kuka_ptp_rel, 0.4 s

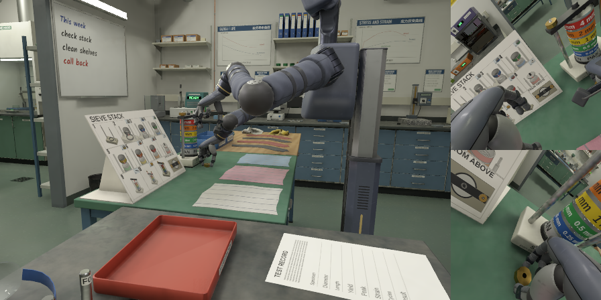R joints 62 16 -92 91 -155 80 -88, 544 -5 837, 1 0 -100, 99 -14 1, 16, tips 15 25 124, 15 67 126, 6 44 65, -10 42 58, -21 41 53. L joints 58 55 -56 133 46 -92 64, 469 196 1035, 0 0 -100, -100 1 0, 55, tips 15 -12 124, 24 -82 126, 6 -82 125, -10 -41 66, -22 -39 59. Torso joints 741. Base. Camera 118 1311 1150, 25 -95 -18, -97 -25 1

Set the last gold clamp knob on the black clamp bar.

R: PTP_REL {A1 0.13, A2 0.10, A3 0.04, A4 0.47, A5 0.08, A6 0.38, A7 0.08}
R: GRIP(0.6)
L: PTP_REL {A1 -0.53, A2 1.06, A3 0.23, A4 0.67, A5 0.10, A6 0.57, A7 0.01}
L: GRIP(55.3)
